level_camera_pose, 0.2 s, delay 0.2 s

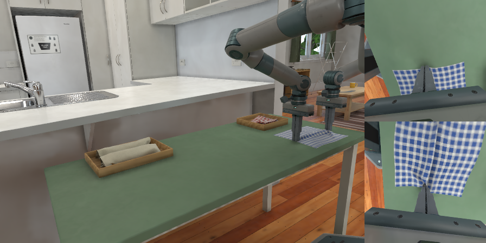R 740 396 1238, 0 100 0, -50 0 87, 2. L 516 397 1110, 0 100 0, -50 0 87, 2. Base. Camera 413, -1 25 97, 100 5 0
R685599559500600500450500587002 L629599528500600500450500587002 B500500500

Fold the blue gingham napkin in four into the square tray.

R685596559501600498450502587004 L629596527500600498450502587002
